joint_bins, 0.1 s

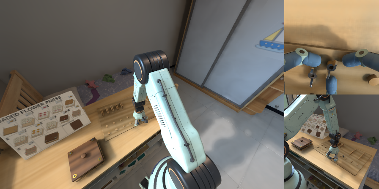R joints 11 39 118 5 17 -76, 401 -84 7, 0 0 -100, 50 87 0, 37, tips 0 -26 132, 23 13 132, -23 13 132. Torso joints 296. Base. Camera 36 161 751, 57 -43 -70, -60 -80 0

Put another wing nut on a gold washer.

128 128 128 128 128 128 52 128 128 128 128 128 128 128 128 128 128 128 128 128
